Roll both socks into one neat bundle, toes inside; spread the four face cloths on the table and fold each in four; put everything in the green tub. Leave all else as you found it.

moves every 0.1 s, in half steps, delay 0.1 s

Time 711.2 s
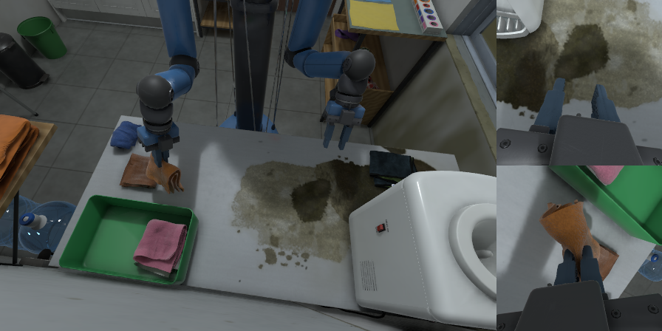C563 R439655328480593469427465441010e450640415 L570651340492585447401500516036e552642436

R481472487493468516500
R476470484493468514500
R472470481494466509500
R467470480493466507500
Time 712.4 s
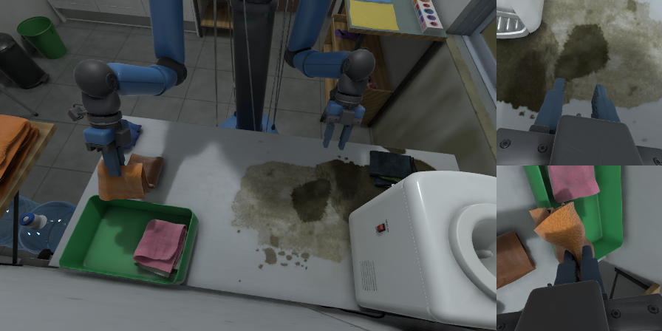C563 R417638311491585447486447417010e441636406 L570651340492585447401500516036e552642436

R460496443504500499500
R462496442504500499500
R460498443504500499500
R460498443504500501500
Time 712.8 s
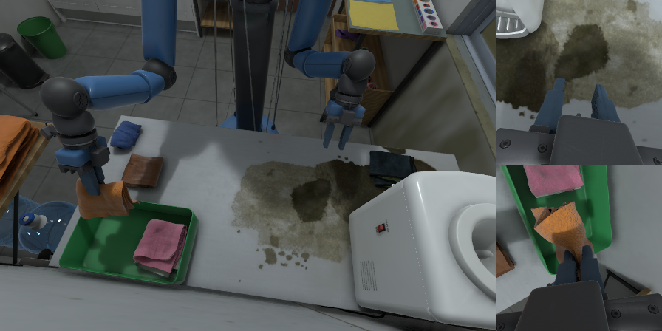C563 R408638298492586450486450415010e435630394 L570651340492585447401500516036e552642436

R460498445504500501500
R469498455504500499500
R478498470
R489498486
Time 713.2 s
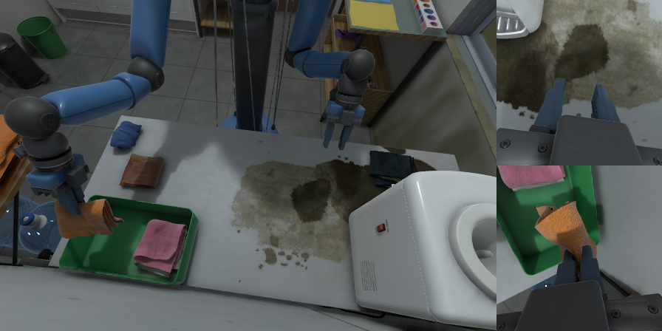C563 R401638287493588453485452413010e430621383 L570651340492585447401500516036e552642436

hold
R502498500
hold
R500500500502500500500
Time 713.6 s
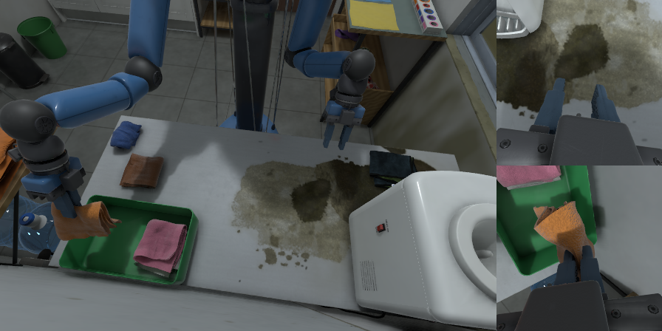C563 R400638286492588453485452413010e429620382 L570651340492585447401500516036e552642436

hold
hold
hold
hold
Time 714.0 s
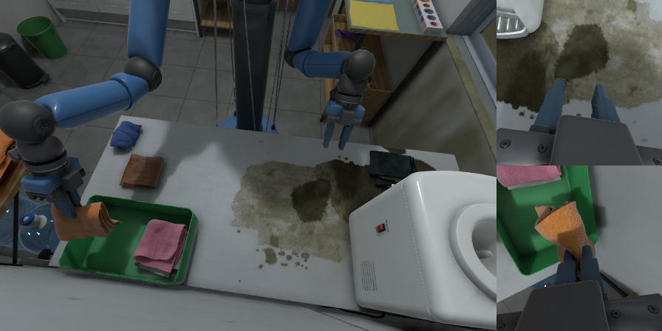C563 R400638286493588453485453413010e429619382 L570651340492585447401500516036e552642436

hold
hold
hold
hold
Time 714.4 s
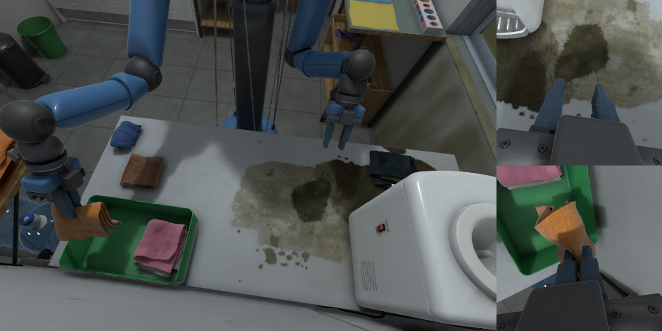C563 R400638286493588453485453413010e429619382 L570651340492585447401500516036e552642436

hold
hold
hold
hold
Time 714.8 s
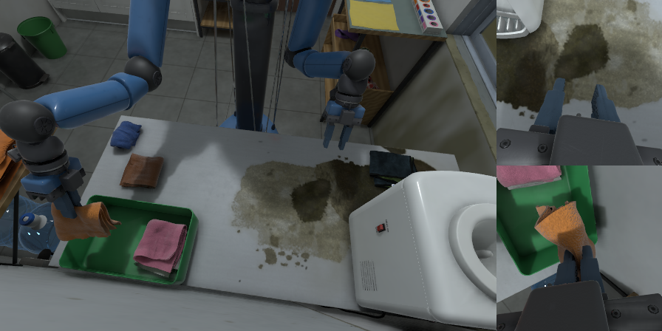C563 R400638286493588453485453413010e429619382 L570651340492585447401500516036e552642436

hold
R499512496
R498526492
R498542488
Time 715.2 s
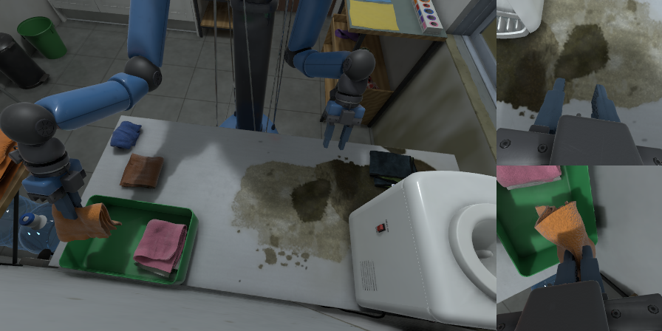C563 R400640285493588453485453413010e429619382 L570651340492585447401500516036e552642436

R497550484
R496552478
R495550473496500501500
R493544463494500501500
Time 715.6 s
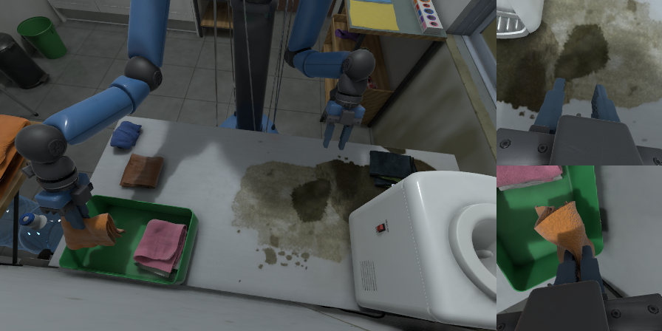C563 R399651281493588453485453413010e429619382 L570651340492585447401500516036e552642436

R491538457492500502500
R493534453492500502500
R493534453492500502500
R493536454490500502500
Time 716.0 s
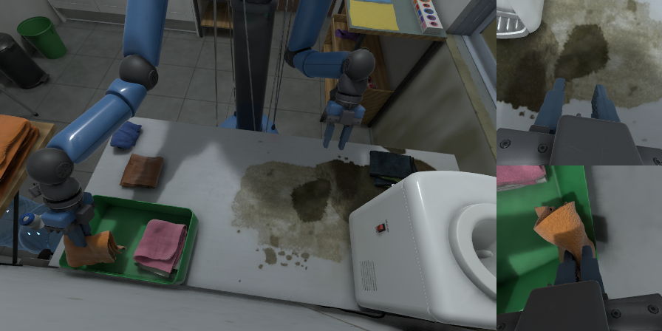C563 R397660271492585449485448416010e428615378 L570651340492585447401500516036e552642436

R492538461492500502500
R495534476495500503500
R498526490
R500516498
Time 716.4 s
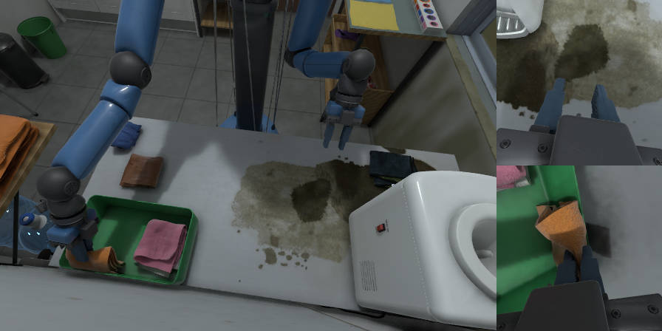C563 R396668264491583445486444418010e427608372 L570651340492585447401500516036e552642436

hold
hold
hold
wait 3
R502502510
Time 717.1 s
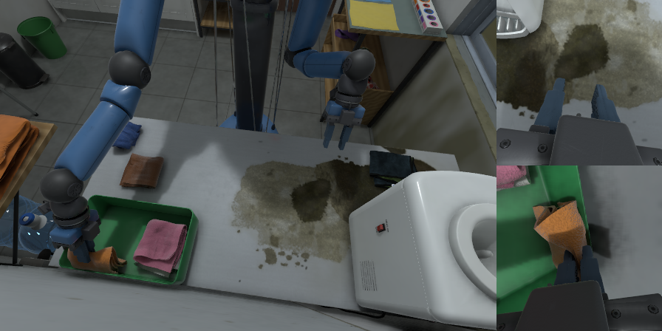C563 R396669264490583445486444418010e427608371 L570651340492585447401500516036e552642436

R504506522504500499500
R505510536506500499500
R507514544508498498500
R507522544512498498500
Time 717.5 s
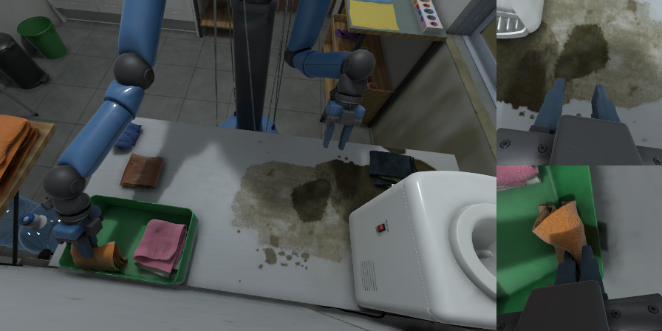C563 R397671270491585447486447417010e428615377 L570651340492585447401500516036e552642436

R506528542514500497500
R505534538516500497500
R507538533516500497500
R506540531518500498500
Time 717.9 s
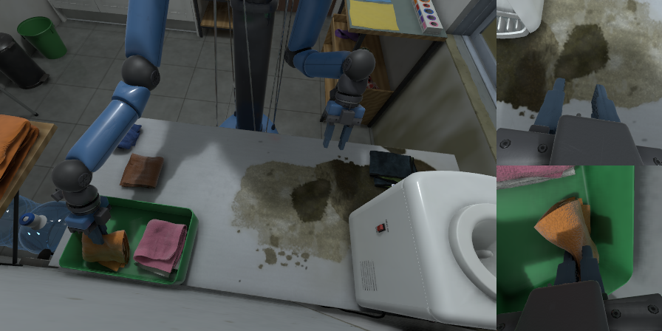C563 R398676278493589455485454412010e429617379 L570651340492585447401500516036e552642436

R506544529520500498500
R503544528522500496500
R503542526524500495500
R504534520520500498500
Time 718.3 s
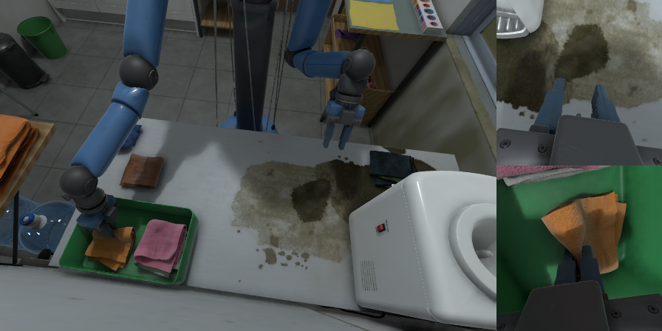C563 R399686284495595468484468407010e428614377 L570651340492585447401500516036e552642436

R505524515514500497500
R502512510508500498500
hold
hold
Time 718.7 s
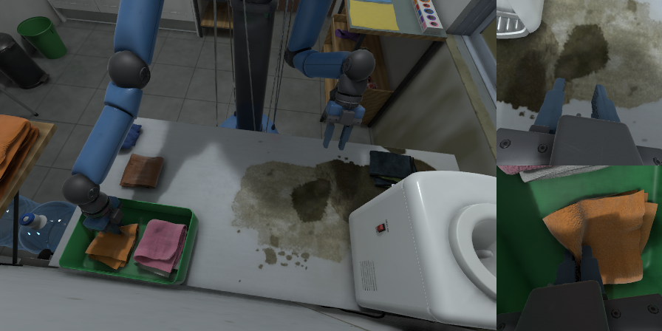C563 R400692287497598478483478404010e426608371 L570651340492585447401500516036e552642436

hold
R501500504502500500531
R501500506
R501498506
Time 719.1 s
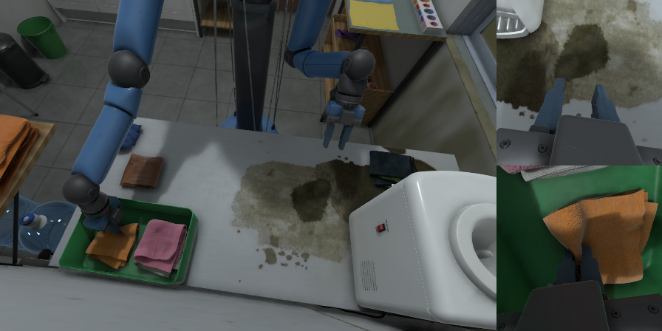C563 R400692288497598479483479404010e427608372 L570651340492585447401500516036e552642436

R501496506
R501494506
R501490506
R501484506
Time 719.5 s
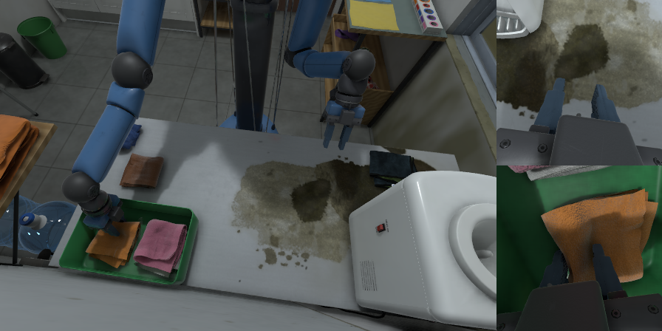C563 R400691289497598479483479404040e427610373 L570651340492585447401500516036e552642436

R499476504
R499462506
R502450508
R502434508498500500500
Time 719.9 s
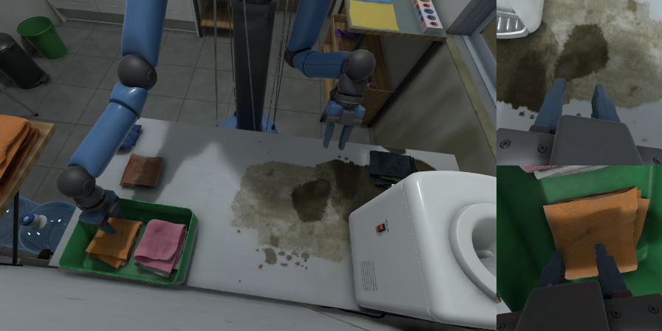C563 R400684290497598479483479404041e428614376 L570651340492585447401500516036e552642436

R502426510496500501500
R502426510496500501500
R502434510496500501500
R502462508
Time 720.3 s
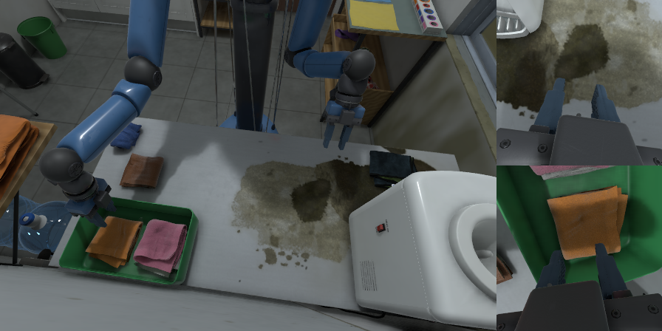C563 R401667292496597476484475404041e430619381 L570651340492585447401500516036e552642436

R500488502
hold
hold
R504500507500506500511
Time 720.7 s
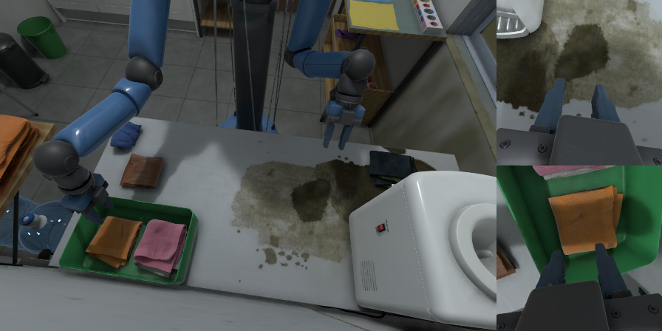C563 R401665293496597476484476404041e430619382 L570651340492585447401500516036e552642436

R506498519500516500500
R510498531502526498500
R513498536502532498500
R516498538502536500500
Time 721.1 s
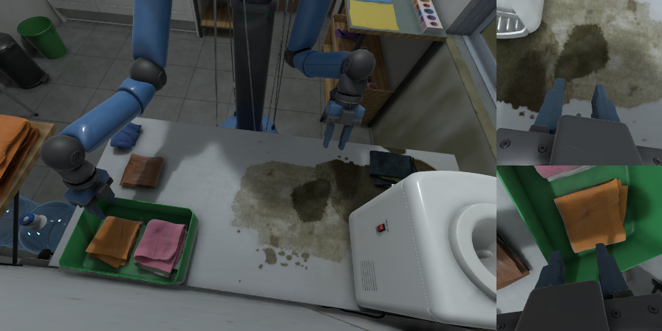C563 R402665297493597477470476408050e431622384 L570651340492585447401500516036e552642436

R516498538504536499500
R516500540504536499500
R514502542502536500500
R514504542502536500500
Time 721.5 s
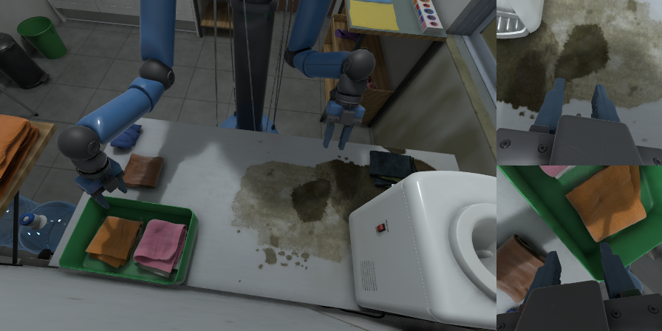C563 R406665307487598482443478421052e436629392 L570651340492585447401500516036e552642436

R516506542504536497500
R516512540504536497500
R514516540502536498500
R514520540502536498500
